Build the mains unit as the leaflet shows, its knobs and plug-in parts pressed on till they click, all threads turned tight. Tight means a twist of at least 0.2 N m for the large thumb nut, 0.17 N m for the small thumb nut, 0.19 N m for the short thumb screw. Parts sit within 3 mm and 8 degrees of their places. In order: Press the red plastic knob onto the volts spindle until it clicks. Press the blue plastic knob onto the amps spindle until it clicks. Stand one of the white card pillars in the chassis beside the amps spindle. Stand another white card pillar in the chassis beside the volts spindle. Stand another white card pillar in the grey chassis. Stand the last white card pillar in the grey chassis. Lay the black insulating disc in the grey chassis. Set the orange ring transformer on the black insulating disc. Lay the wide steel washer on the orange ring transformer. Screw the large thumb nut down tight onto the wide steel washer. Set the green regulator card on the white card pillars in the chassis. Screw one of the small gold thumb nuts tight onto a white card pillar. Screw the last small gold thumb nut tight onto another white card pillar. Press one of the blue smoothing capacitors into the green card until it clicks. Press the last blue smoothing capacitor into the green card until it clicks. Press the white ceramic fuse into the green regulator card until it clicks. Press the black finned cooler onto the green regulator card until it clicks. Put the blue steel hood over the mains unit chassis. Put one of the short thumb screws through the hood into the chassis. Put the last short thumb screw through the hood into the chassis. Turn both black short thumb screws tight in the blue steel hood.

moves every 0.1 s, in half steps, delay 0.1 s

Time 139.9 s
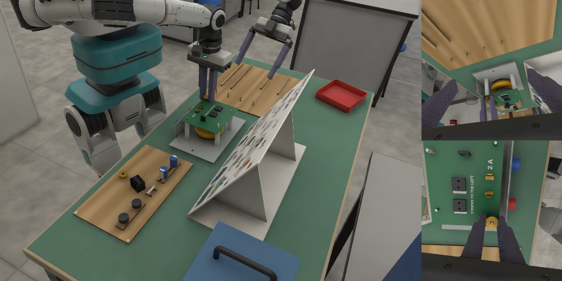C541 R505655478500600500418500557020e453565429 L545644509457577452574500433128e534585605

R500500500500504500516
hold
hold
hold
R499496497
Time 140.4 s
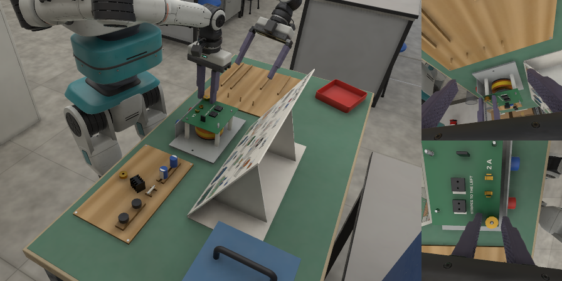C541 R505655478500600500418500558036e453565429 L545644509457577452574500433128e534585605

R491476490500496500500
R480456474500490500500
R458468446500476500500e455474453
R437494417500462500500e432486429
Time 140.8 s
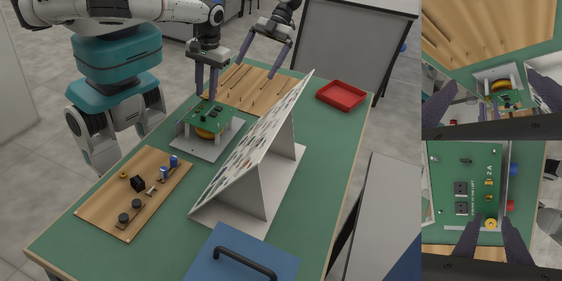C541 R503650475500600500417500555036e450562426 L545644509457577452574500433128e534585605

R425508404499456502500e419498419
R423510403499456502500e411506422
R425510404499456502500e407508431
R425510404499456502500e402512440
